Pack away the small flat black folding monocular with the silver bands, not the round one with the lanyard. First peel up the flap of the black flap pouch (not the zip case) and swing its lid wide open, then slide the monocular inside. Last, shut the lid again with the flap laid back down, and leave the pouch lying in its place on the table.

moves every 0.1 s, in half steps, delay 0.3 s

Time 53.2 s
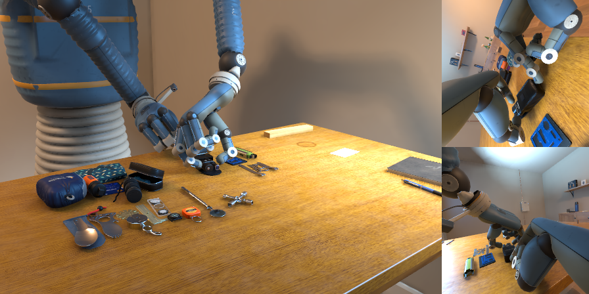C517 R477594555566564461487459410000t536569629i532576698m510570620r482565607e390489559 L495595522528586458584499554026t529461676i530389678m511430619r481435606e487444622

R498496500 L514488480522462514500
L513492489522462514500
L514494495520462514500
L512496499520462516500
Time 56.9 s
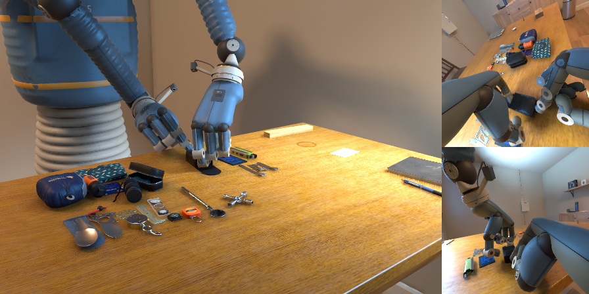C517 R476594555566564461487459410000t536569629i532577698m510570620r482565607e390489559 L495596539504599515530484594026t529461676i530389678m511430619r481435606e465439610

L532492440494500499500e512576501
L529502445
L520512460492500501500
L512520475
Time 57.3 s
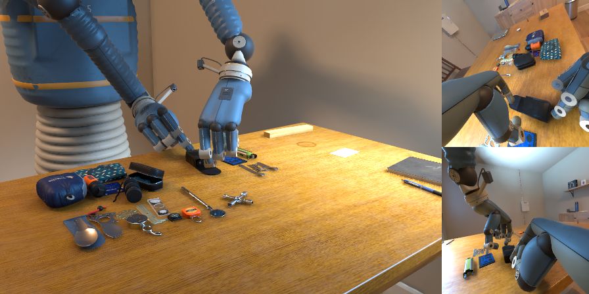C517 R477594555566564461487459410000t536569629i532576698m510570620r482565607e390489559 L501593529504599514530485594026t529461676i530389678m511430619r481435606e466447609

L505518489494498499500
hold
hold
hold
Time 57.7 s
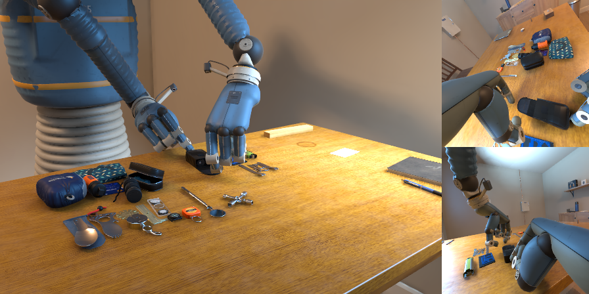C517 R477594555566564461487459410000t536569629i532576698m510570620r482565607e390489559 L504596522503599513531487594026t529461676i530389678m511430619r481435606e467457609

hold
L495498509496502500500
R498498502 L489500515
L486500522
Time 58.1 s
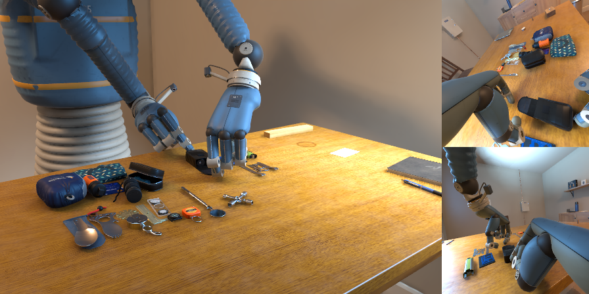C517 R476594555566564461487459410000t536569629i532576698m510570620r482565607e390489559 L504597522503599511530488595026t529461676i530389678m511430619r481435606e467456610

L484498524498500498500
R496496502 L488492517
L491484511
L495478509
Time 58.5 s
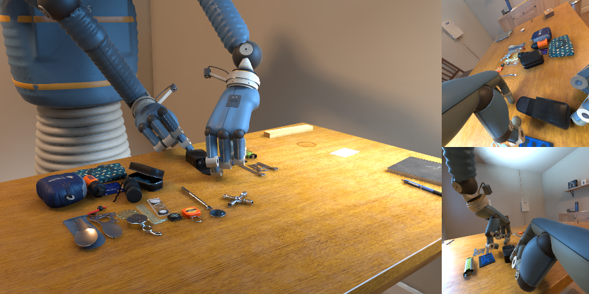C517 R477594555566564461487459410000t536569629i532576698m510570620r482565607e390489559 L504598523503600509531490595026t529461676i530389678m511430619r481435606e468454610

L493474511
Ri499503501 L491472513
L488472517
Ri499503501 L488472521
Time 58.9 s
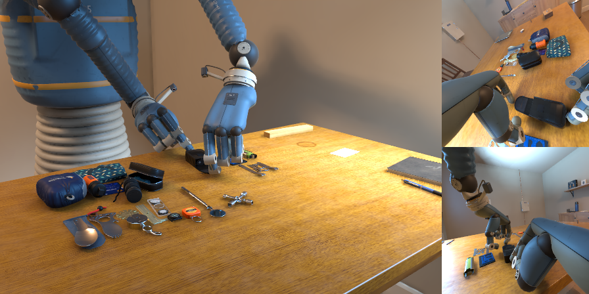C517 R476594556566564461487459410000t536569629i532576698m510570620r482565607e390489560 L502596525504600508530491595026t529461676i530388679m511430619r481435606e468449610

L487472525
L487478527
L487486525i500502499
L490500517i500502499
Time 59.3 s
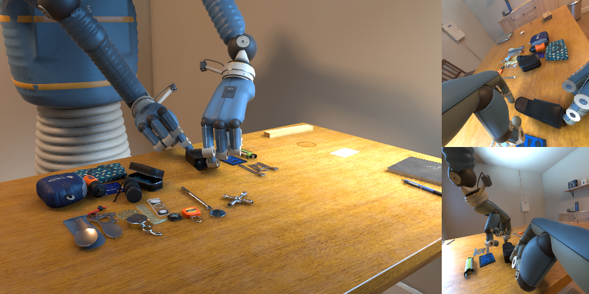C517 R476594556566564461487459410000t536570629i532576698m510570620r482565607e390489560 L501592527504600508530491595027t529461676i530388679m511430619r481435606e468444610

Ri499503501 L495514511i500502500
L495526509
L492530517e510542497
L485524530e510522501
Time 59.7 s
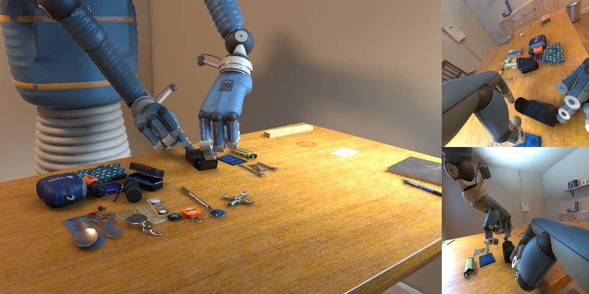C517 R476594556566564461487459410000t537570629i532577698m510570620r482565607e390489560 L500589530504600508530491595026t529461676i530389677m511430619r481435606e468438611

L480514542
Ri499507502 L475504549504502500500i500503502
R499498492498502500500 L473500555
Ri498508503 L473504555i500503503
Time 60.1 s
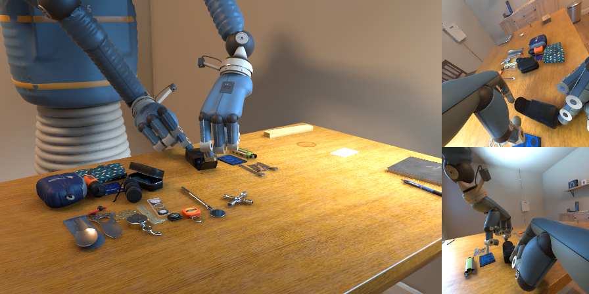C517 R476594556566564461487459410000t537570629i532574697m510570620r482565607e390489560 L500590530503600507530492595027t529461676i530387677m511430619r481435606e469439611

Ri498508502 L477506551
R500498496 L478504544i499498503
Ri500500501 L480496538
Ri501494498 L481496534i500499499
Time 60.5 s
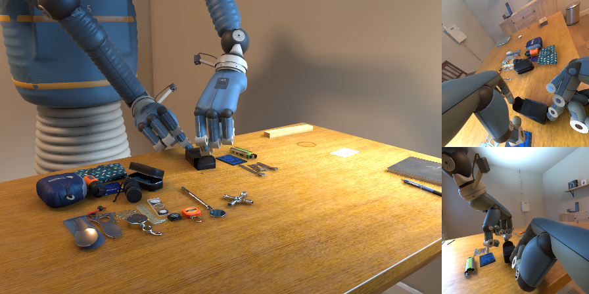C517 R476594556566564461487458410000t536569629i532576698m510570620r482565607e390489560 L496589537504600507530493595024t529461676i531392677m511430619r481435606e472432614

Ri501495499 L483500530
R498496500 L488504523i500499499
L490506517e508518499
L493506511
